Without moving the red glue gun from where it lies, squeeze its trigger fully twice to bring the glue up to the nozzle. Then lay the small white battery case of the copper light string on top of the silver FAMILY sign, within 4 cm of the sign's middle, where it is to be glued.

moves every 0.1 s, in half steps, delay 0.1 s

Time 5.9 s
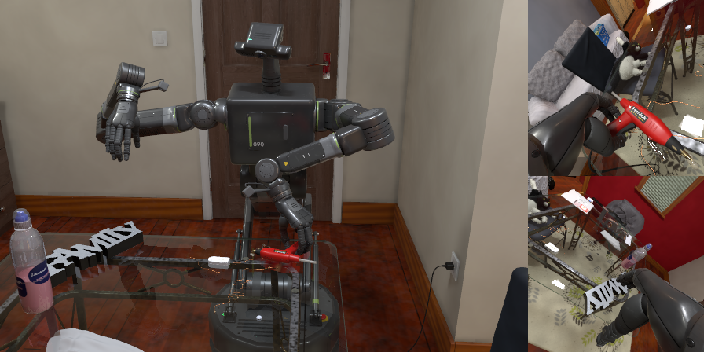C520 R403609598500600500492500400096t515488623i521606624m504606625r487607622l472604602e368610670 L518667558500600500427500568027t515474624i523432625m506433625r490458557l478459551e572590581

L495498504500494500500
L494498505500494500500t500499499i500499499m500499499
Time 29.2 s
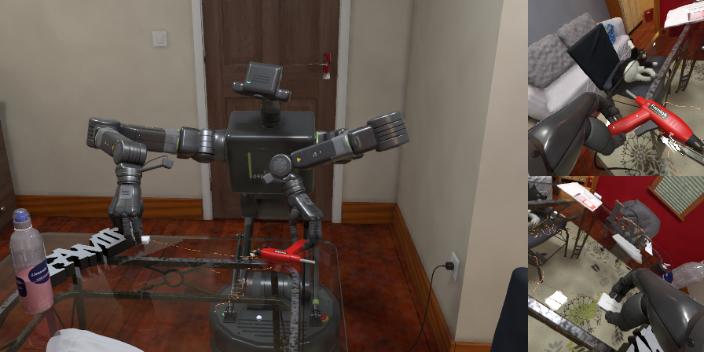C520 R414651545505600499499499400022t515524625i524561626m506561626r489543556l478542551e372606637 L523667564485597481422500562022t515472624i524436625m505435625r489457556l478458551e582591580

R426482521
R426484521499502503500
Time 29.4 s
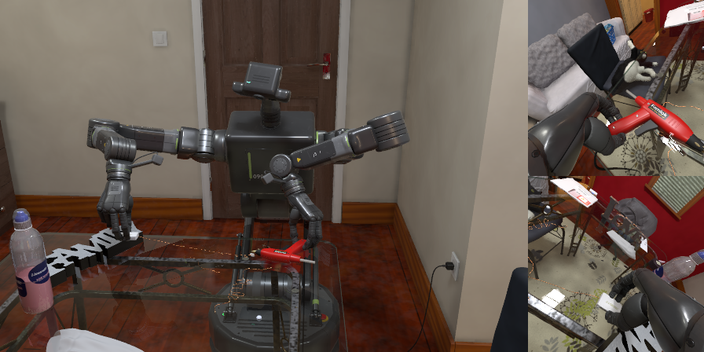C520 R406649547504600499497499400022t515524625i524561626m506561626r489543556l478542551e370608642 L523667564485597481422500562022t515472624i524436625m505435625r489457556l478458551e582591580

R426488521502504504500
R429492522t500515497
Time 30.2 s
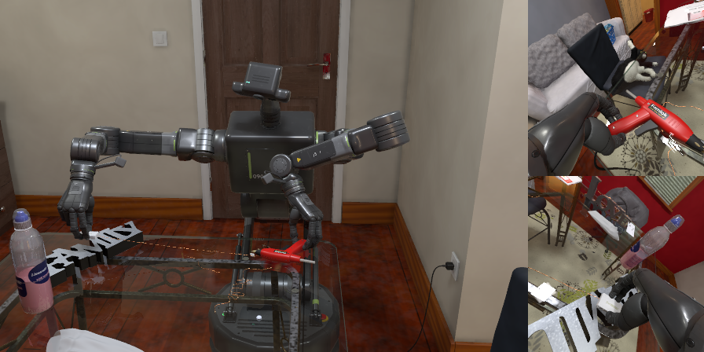C520 R378653554501600499493499400022t514524625i524561626m506561626r489543556l478542551e367617655 L523667564485597481422500562022t515472624i523436625m505435625r489457556l478458551e582591580

R507532501
R504522500 Lt502467486i498517494m501516493
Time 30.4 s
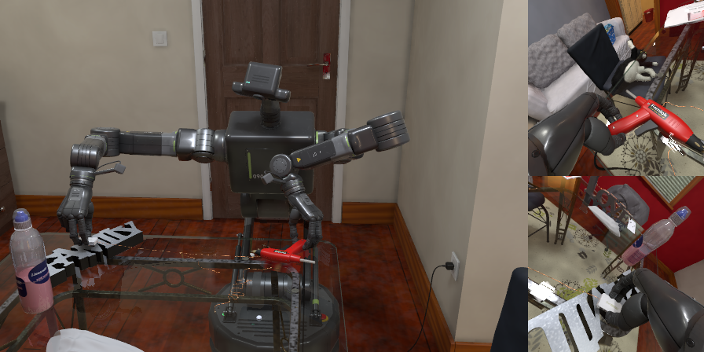C520 R378658554500600499493499400022t514524625i524561626m506561626r489543556l478542551e367619656 L523667564485597481422500562022t515472624i523436625m505436625r489457556l478458551e582591580

R503510501
hold
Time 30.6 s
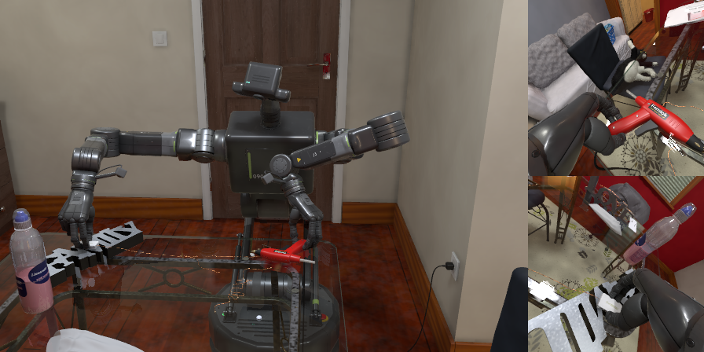C520 R378660554500600499493499400022t514524625i524561626m506561626r489543556l478542551e367619656 L524667564485597481422500562022t515472624i524436625m507435625r489457556l478458551e582591580

L501500502
Rt502515497i500494498 Lt502468487i497516494m498515494
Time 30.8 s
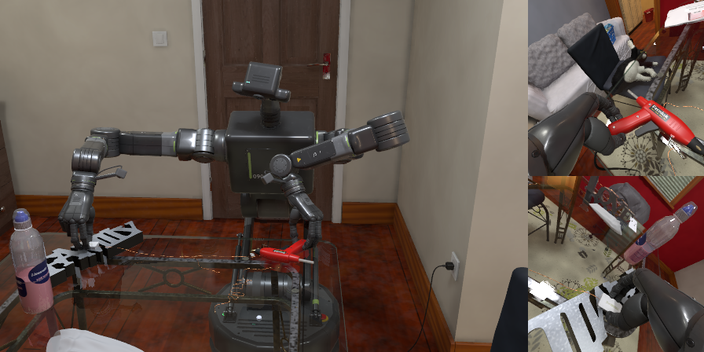C520 R378660554500600499493499400022t513524625i524561626m506561626r489543556l478542551e367619656 L524667564485597481422500562022t515472624i524436625m508435625r489457556l478458551e582591580

hold
hold
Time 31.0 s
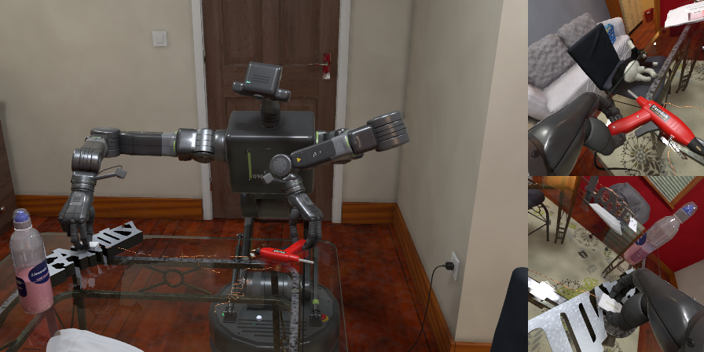C520 R378660554500600499493499400022t514524625i524561626m506561626r489543556l478542551e367619656 L523667564485597481422500562022t515472624i524436625m507435625r489457556l478458551e582591580

hold
Rt502514497 Lt503470489i498515495
R504498503t501507499i499497499m500496499 L501500502504500498500t501485496i499507498m500507498
Rt500499500i500501500m500501500 L501500502505500496500t500501500i500499500m500501500
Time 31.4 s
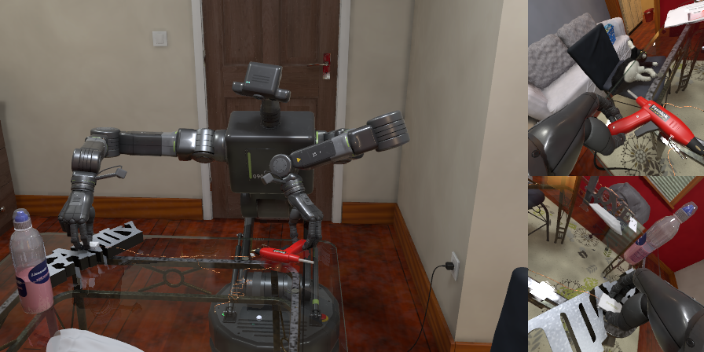C520 R378660554500600499493499400022t514524625i525561626m506561626r489543556l478542551e367619656 L523667564485597481422500562022t515472624i524436625m507435625r489457556l478458551e582591580

R502500504 L501502502505500496500m500499500
Rt500499500i500502500m500502500 Lt500501500i500498500m500498500
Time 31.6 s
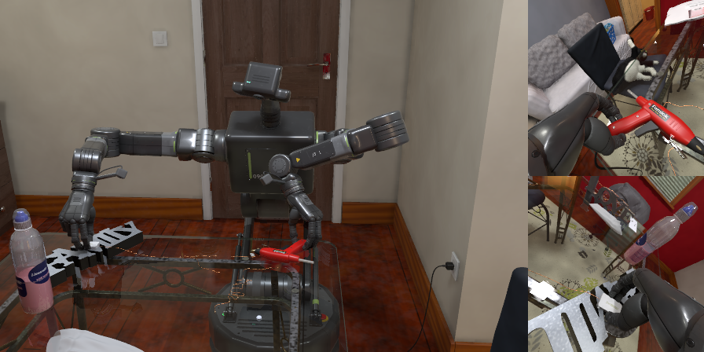C520 R378660554500600499493499400024t514523625i525562626m506562626r489543556l478542551e367619656 L523667564487598483422500562025t515474624i524435625m507434626r489457556l478458551e582591580

R502498504t500498500i500502500m500502500 L503500501t500501500i500498500m500498500
R502496504t500497500i500503500m500504500 Lt500503500i500497500m500497500e499492503
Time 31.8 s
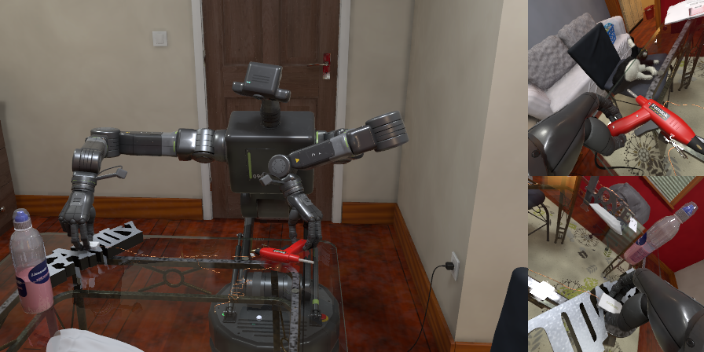C520 R378660554500600499493499400026t514522625i525563626m506562626r489543556l478542551e367619656 L523667564488598484422500562027t515475624i524433625m507433626r489457556l478458551e581591580

R502494504t501493499i500510499m500512499r500499502l500500502 L503490501t500509500i500492500m500492500r500501502l500501501
R502488504t501489499i499515500m500518499r500498506l501498505 L501480502t500514500i500487500m500487500r500502506l501502505
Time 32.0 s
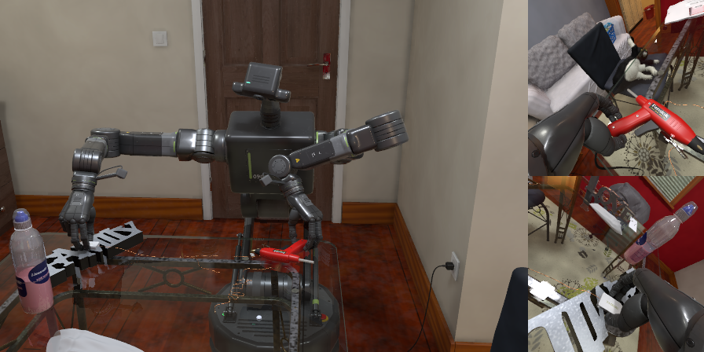C520 R378660555500600499493499400029t513521625i525565626m506565626r489543556l478542551e367619656 L524667564488598484422500562030t515476624i524432625m507431626r489457556l478458551e581591580

R502476504t502485499i499516500m500516500r500498504l500499503 L501460502t500513500i500487500m499487500r500502504l501501504
R503462501t501493500m500509500r500498506l501498505 L503444501t500507500r501503504l501502504
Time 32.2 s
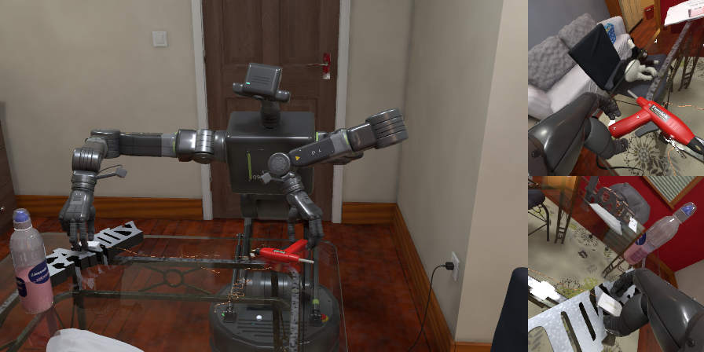C520 R378659555500600499493499400048t514513625i524575626m506577625r490542560l478541554e367620657 L523665564488598484422500562048t515485624i524423625m507422626r490459559l478460554e581590581

R503436501t501500500r500499505l501499504 L507422501500506500500i500496500r500501505l500501504
R503410507t500503500 L513408500500512500500l500501504
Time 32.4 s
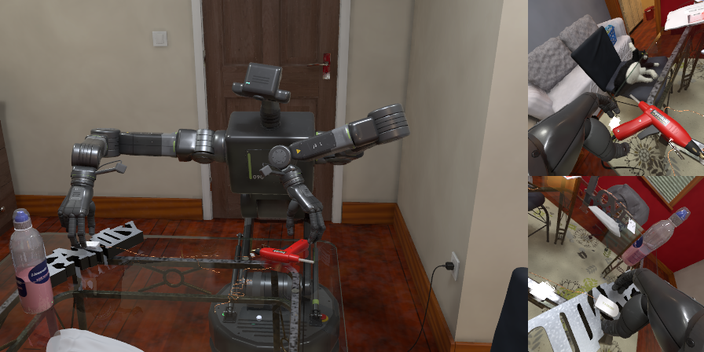C520 R378655555500600499493499400059t515508624i524581626m506582625r490540562l478540556e367619656 L524659564488598484422500562057t515490624i524418625m506417626r490460561l479461556e583587582

R505392524t500503500 L529398502500516500500e561462549
R506392541r500500501l500500501 L543400502500518500500r500500502e575470556
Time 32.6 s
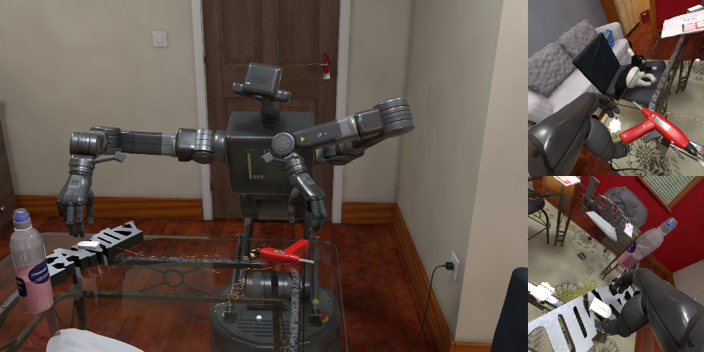C520 R378645556500600499493499400057t515510624i524582626m506583625r490540565l479539559e367617655 L525649564487598485425500566058t515490624i524417625m506417626r490460565l478461559e587584586

R506406555 L556412502500518500500l501500501e583484558
R505426557 L558430501500516500500
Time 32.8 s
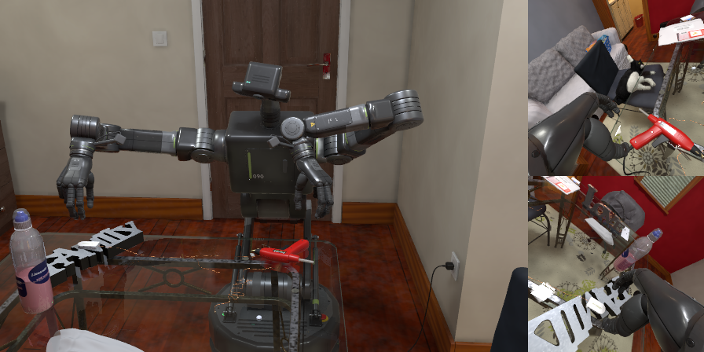C520 R379635560500600499493499400056t515511624i524582626m506583625r490540565l478539559e367616656 L530639564486598485430500571058t515490624i524417625m506417626r490460566l478461559e594580592

R505456539 L540458501500510500500
hold
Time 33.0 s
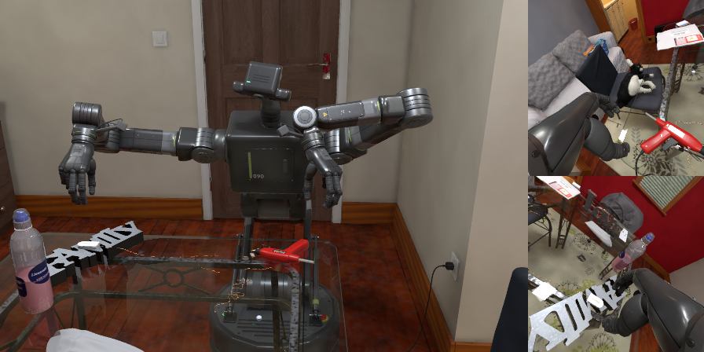C520 R379628566500600499493499400056t515511624i524582626m506583625r490540566l478539559e367616658 L535633564485598486433500575058t515490624i524417625m506417626r490460566l479461560e602580597

R501498502
hold
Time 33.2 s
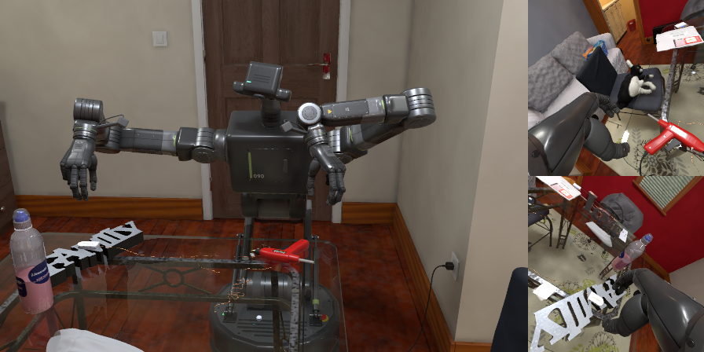C520 R379628567500600499493499400056t515511624i524582626m506583625r490540566l478539559e367616659 L536632564485598487434500575058t515490624i524417625m506417626r490460566l479461560e605580599

hold
hold
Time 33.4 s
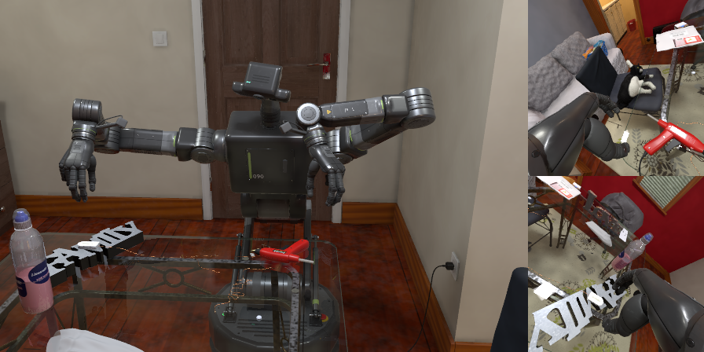C520 R379628566500600499493499400056t515511624i524582626m506583625r490540566l478539559e367616659 L536632564485598487434500575058t515490624i524417625m506417626r490460566l479461560e605580599

R504496503
R504494503 L504498503
